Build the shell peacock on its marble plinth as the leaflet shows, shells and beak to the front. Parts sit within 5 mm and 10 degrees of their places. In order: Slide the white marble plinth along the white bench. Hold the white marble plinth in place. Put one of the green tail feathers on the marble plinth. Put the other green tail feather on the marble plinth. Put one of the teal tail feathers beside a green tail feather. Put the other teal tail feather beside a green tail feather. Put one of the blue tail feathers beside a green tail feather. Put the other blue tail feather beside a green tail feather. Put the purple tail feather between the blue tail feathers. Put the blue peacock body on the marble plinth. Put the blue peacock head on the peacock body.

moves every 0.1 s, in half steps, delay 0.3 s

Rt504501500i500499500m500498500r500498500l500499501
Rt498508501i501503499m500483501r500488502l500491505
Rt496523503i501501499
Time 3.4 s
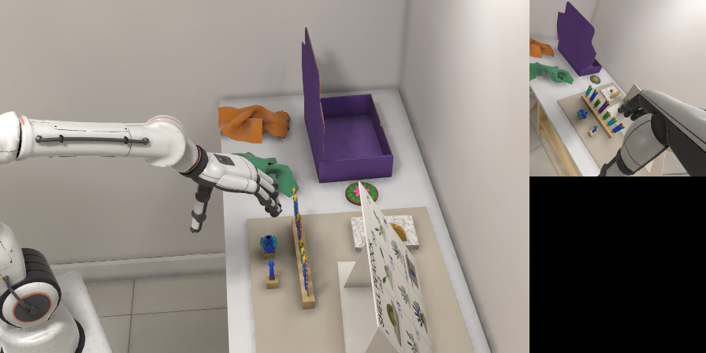C540 R474787563501600501590499544137t521485675i530648677m506649678r482650673l460647646e360692495

Rt496538504i500498500m500485500r500490501l500492504
Rt499537502i500498500m500492499r500493500l501494503
Rt502530499i500493501r500495499
Rt502520497i500493501r500495499
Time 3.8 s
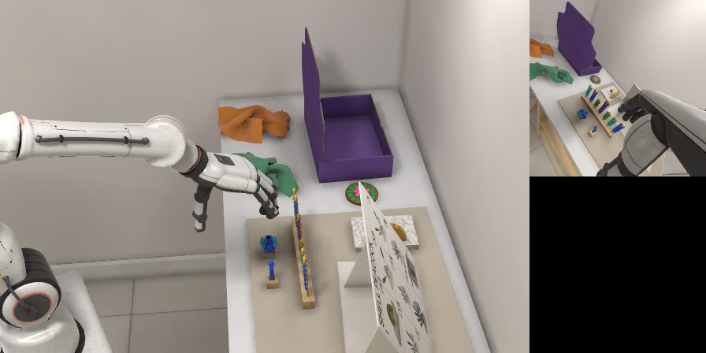C540 R474787563501600501590499544113t519506678i531648677m506632679r482638674l460637651e360692495

Ri500492502r500495499
Rt501505499i500492501r500496499
Ri500493501
Ri500496500
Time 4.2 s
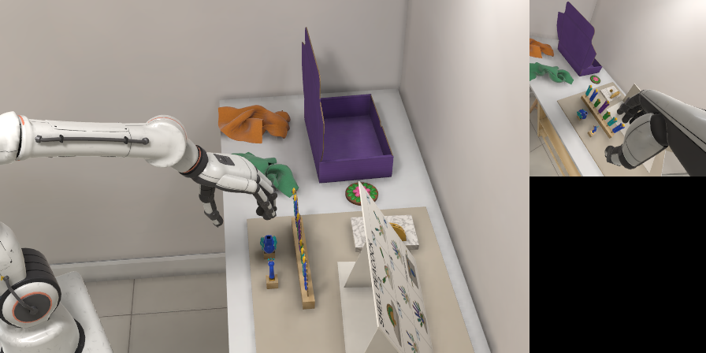C540 R474787563501600501590499544075t521538677i530640678m506628678r482631673l461634652e360692495

Ri500496500
Ri500496500
Ri500496500
Ri499496499 B501502500
B505508500
R500500500 B510516500
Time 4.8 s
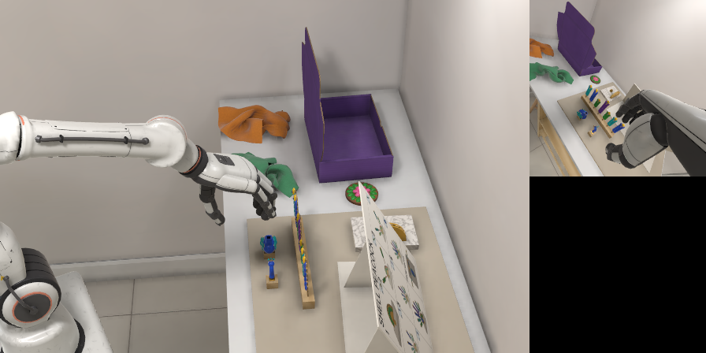C540 R474787563501600501590499544069t521539677i530631679m506628678r482628673l461634652e360692495

B515524500
B519532500
B523539500
B527544500
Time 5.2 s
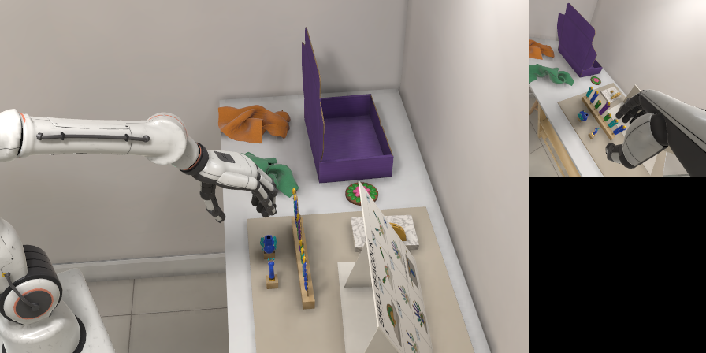C540 R475787568501600501590499544067t521539677i529627678m506628678r482628673l461634652e361692503

B530548500
B533553500
B533555500
B535558500
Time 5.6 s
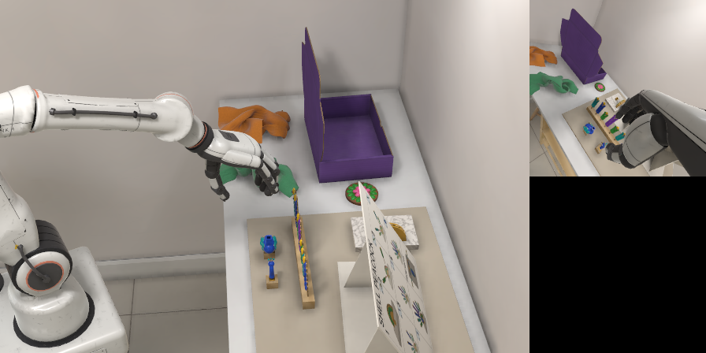C540 R476787589501600501590499544067t521539677i529627678m506628678r482628673l461634652e363692525

B536559501
B536559501
B534557500
B533555500
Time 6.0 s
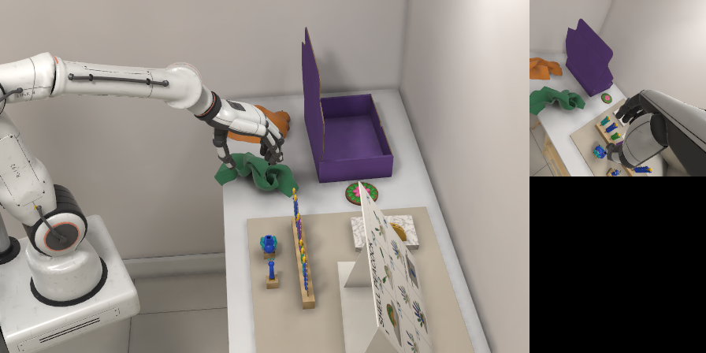C540 R479787618501600501590499544067t521539677i529627678m506628678r482628673l461634652e366692554

B531552500
B528546500
B525540500
B521534500
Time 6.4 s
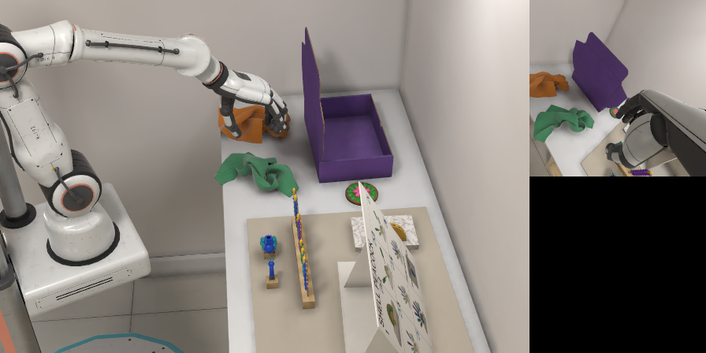C540 R482787647501600500590499544067t521539677i529627678m506628678r482628673l461634652e368692582

B517527500
B513521500
B508513500
hold
